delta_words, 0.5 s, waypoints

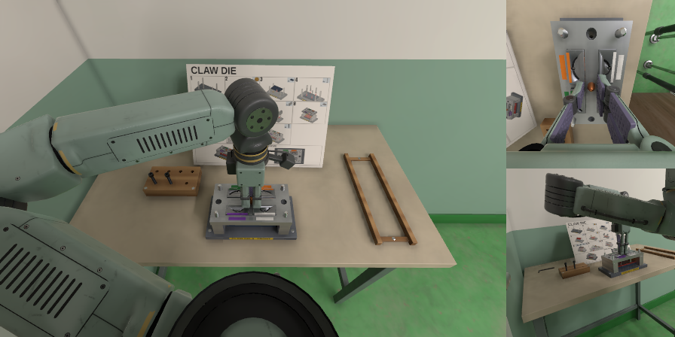R -4 442 296, 0 100 0, -1 0 -100, 21. Base. Head 0 49. Camera 545, 0 76 66, 100 0 0

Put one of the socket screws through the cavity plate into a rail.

R left 61 up 36 away 24 open 4 B500500500
